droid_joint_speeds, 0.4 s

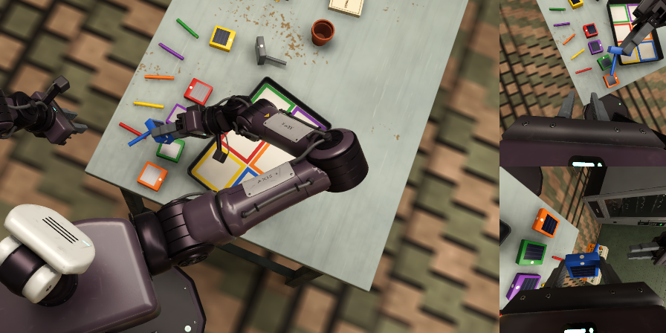R joints -6 108 -40 118 -1 41 132, 363 -272 160, 21 81 -55, 1 56 83, 59. L joints 105 22 -104 110 -51 5 -69, 427 -87 230, 9 -44 -89, -94 -32 6, 30. Torso joints 770. Camera -97 -175 1561, 22 -18 -96, -34 -94 10

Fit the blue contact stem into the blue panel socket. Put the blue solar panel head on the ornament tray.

[0.13, 0.11, -0.43, -0.10, 0.13, 0.27, 0.53, 0.57, 0.00, 0.00, 0.00, 0.00, 0.00, 0.00, 0.00, 0.73, 0.000]
